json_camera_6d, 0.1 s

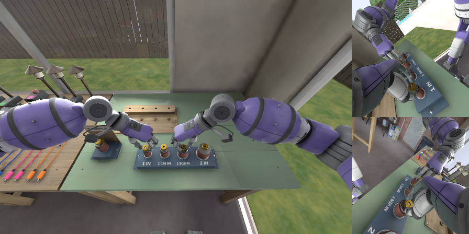R 32 119 473, 1 67 75, -100 5 -3, 16, tips 14 32 123, 24 63 125, 6 63 124, -10 40 60. L -124 121 473, -1 67 74, -100 -4 3, 24, tips 16 -28 124, 24 -66 125, 6 -68 125, -10 -41 58. Base. Head 0 48. Camera 529, 0 -67 -74
{"right": {"position": [0.032, 0.119, 0.473], "rotation": [0.058, 0.745, -0.665, -0.998, 0.047, -0.034], "gripper": 0.016, "thumb": [0.014, 0.032, 0.123], "index": [0.024, 0.063, 0.125], "middle": [0.006, 0.063, 0.124], "ring": [-0.010, 0.040, 0.060]}, "left": {"position": [-0.124, 0.121, 0.473], "rotation": [-0.051, 0.739, -0.672, -0.999, -0.045, 0.027], "gripper": 0.024, "thumb": [0.016, -0.028, 0.124], "index": [0.024, -0.066, 0.125], "middle": [0.006, -0.068, 0.125], "ring": [-0.010, -0.041, 0.058]}, "base": [0.000, 0.000, 0.000], "head": [-0.001, 0.837]}

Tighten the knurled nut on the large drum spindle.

{"right": {"position": [0.031, 0.120, 0.473], "rotation": [-0.362, 0.695, -0.621, -0.932, -0.270, 0.241], "gripper": 0.001, "thumb": [0.017, 0.047, 0.119], "index": [0.022, 0.056, 0.123], "middle": [0.006, 0.057, 0.122], "ring": [-0.010, 0.040, 0.058]}, "left": {"position": [-0.124, 0.122, 0.473], "rotation": [0.368, 0.693, -0.620, -0.930, 0.267, -0.253], "gripper": 0.023, "thumb": [0.017, -0.028, 0.124], "index": [0.024, -0.065, 0.125], "middle": [0.006, -0.068, 0.125], "ring": [-0.010, -0.041, 0.058]}, "base": [0.000, 0.000, 0.000], "head": [-0.001, 0.837]}
